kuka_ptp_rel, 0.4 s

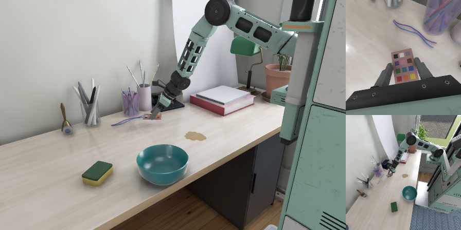R joints -22 58 -1 97 -59 -20 -145, 801 162 60, 40 46 -79, 76 -66 0, 59. Torso joints 681. Camera -119 783 549, 71 -58 -41, -63 -77 0

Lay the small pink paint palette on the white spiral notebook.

PTP_REL {A1 -0.07, A2 0.16, A3 -0.01, A4 -0.13, A5 0.14, A6 0.01, A7 -0.08}
GRIP(50.0)
SET_torso({t1 36.9})
